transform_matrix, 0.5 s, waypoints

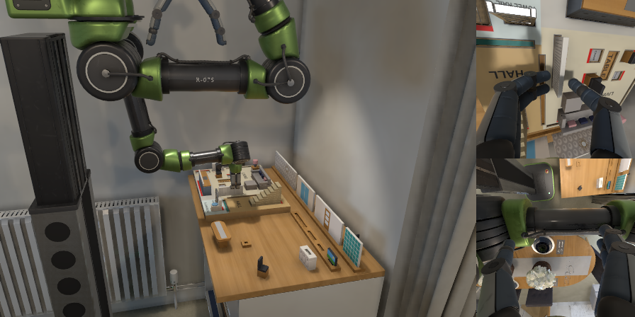R 243 -239 1590, 0 0 -100, 100 0 0, 126, tips 0 -75 146, 12 74 147, -12 74 147. L 475 357 943, 0 27 -96, 3 96 27, 28, tips 0 29 146, 12 -16 143, -12 -16 143. Base. Camera 169 -1037 1636, 21 90 -37, 97 -23 1
right matrix: 0.000 1.000 -0.002 0.243 1.000 0.000 0.000 -0.239 0.000 -0.002 -1.000 1.590; gripper: 0.126; thumb: 0.000 -0.075 0.146; index: 0.012 0.074 0.147; middle: -0.012 0.074 0.147
left matrix: -0.999 0.032 0.003 0.475 0.032 0.962 0.272 0.357 0.006 0.272 -0.962 0.943; gripper: 0.028; thumb: 0.000 0.029 0.146; index: 0.012 -0.016 0.143; middle: -0.012 -0.016 0.143
base: 0.000 0.000 0.000

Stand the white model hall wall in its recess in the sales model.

right matrix: 0.000 1.000 -0.002 0.243 1.000 0.000 -0.001 -0.239 -0.001 -0.002 -1.000 1.590
left matrix: -0.854 0.521 0.016 0.587 0.521 0.853 0.029 0.265 0.001 0.033 -0.999 1.056; gripper: 0.038; index: 0.012 -0.026 0.146; middle: -0.012 -0.026 0.146
